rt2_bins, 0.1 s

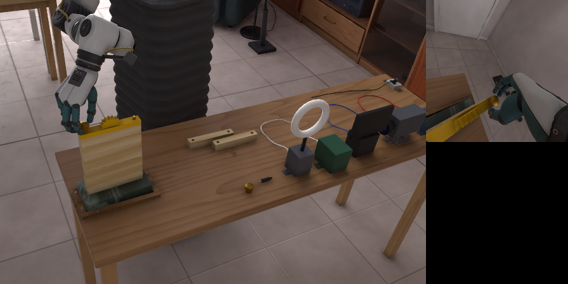R 450 -588 267, -1 0 -100, 40 -92 0, 34, tips 15 22 124, 24 72 125, 6 71 125, -10 40 66, -21 39 59. Base. Camera 1297 -975 968, -55 54 -63, 65 75 8

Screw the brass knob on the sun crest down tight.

0 128 128 128 127 127 166 163 128 128 128 128 128 128 128 128 128 128 128 128 128 128 128 128 128 128
